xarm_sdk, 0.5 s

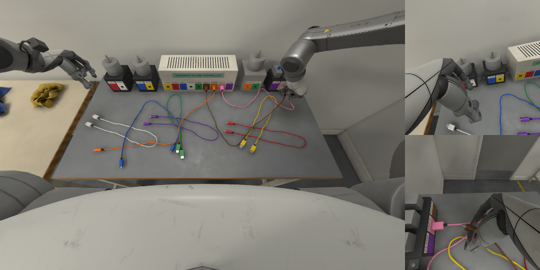R 606 -401 907, 42 6 -90, -45 -85 -26, 1, tips 18 38 121, 20 63 123, 7 49 67, -11 47 60. L 529 397 1047, 9 -33 -94, -97 -26 0, 13, tips 16 -30 122, 18 -72 123, 7 -47 80, -11 -43 71. Base. Head 0 62. Camera 119 1 1392, 47 0 -88, 0 -100 0
right.set_servo_cartesian([605.7, -401.3, 907.2, -163.7, -19.7, -33.3])
right.set_gripper_position(12)
right.move_thumb(17.7, 38.5, 121.4)
right.move_index(20.1, 63.4, 122.6)
right.move_middle(7.1, 48.7, 67.5)
right.move_ring(-10.7, 46.8, 60.2)
left.set_servo_cartesian([528.9, 396.5, 1047.2, 180.0, -20.1, -74.8])
left.set_gripper_position(110)
left.move_thumb(16.3, -29.8, 122.4)
left.move_index(17.7, -71.8, 123.1)
left.move_middle(7.1, -47.2, 79.9)
left.move_ring(-10.9, -43.4, 70.9)
base.move(0.0, 0.0, 0.0)
head.move(-0.1, 61.9)

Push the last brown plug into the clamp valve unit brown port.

right.set_servo_cartesian([646.4, -481.1, 876.6, -158.3, -22.5, -11.7])
right.set_gripper_position(0)
right.move_thumb(18.7, 51.8, 116.4)
right.move_index(21.7, 49.6, 115.7)
right.move_middle(7.1, 48.4, 67.7)
right.move_ring(-10.7, 46.1, 60.5)
left.set_servo_cartesian([528.9, 395.6, 1047.6, 180.0, -20.1, -74.8])
left.set_gripper_position(113)
left.move_thumb(16.5, -29.6, 121.8)
left.move_index(17.3, -71.7, 123.1)
left.move_middle(7.1, -47.3, 80.1)
left.move_ring(-10.9, -43.4, 71.0)
base.move(0.1, 0.0, 0.0)
